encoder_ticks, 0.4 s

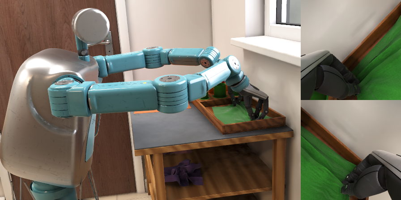R joints 112 16 -85 63 60 -69 50, 770 -100 26, -1 1 -100, 100 1 -1, 0, tips 15 39 125, 22 50 125, 2 47 124. L joints 115 16 -91 63 64 -67 53, 769 100 27, -1 0 -100, -100 -1 1, 0, tips 15 -39 125, 21 -50 126, 3 -46 123. Torso joints 70. Base. Camera 358 -1169 442, 4 96 -28, 99 -7 -9
3324,2235,1082,2764,2732,1264,2619,0,15,39,125,22,50,125,2,47,124,3360,2234,1013,2769,2773,1284,2653,0,15,-39,125,21,-50,126,3,-46,123,70,0,0,2048

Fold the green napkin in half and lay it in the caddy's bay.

3339,2251,1087,2805,2714,1252,2640,0,19,77,106,18,27,113,5,39,119,3377,2255,1020,2819,2752,1271,2687,0,20,-76,106,18,-25,112,5,-39,119,71,0,0,2048
